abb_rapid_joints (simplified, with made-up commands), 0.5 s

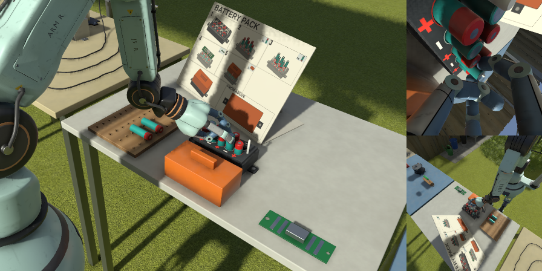R joints 0 31 133 51 -50 -8, 463 -148 80, 56 -59 -58, 40 -41 82, 24, tips 0 28 103, 15 4 144, -15 5 145. Torso joints 271. Base. Camera -210 -535 662, 66 45 -60, 60 -80 6
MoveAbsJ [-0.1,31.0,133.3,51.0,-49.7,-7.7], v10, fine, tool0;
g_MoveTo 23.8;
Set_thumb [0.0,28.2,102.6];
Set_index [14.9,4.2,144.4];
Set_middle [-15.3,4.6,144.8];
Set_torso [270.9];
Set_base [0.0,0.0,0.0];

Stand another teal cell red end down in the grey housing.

MoveAbsJ [-0.1,30.9,133.4,51.0,-49.7,-7.6], v10, fine, tool0;
g_MoveTo 34.8;
Set_thumb [0.0,28.2,101.8];
Set_index [22.5,8.6,142.3];
Set_middle [-22.9,8.9,142.5];
Set_base [-0.2,-0.1,0.0];
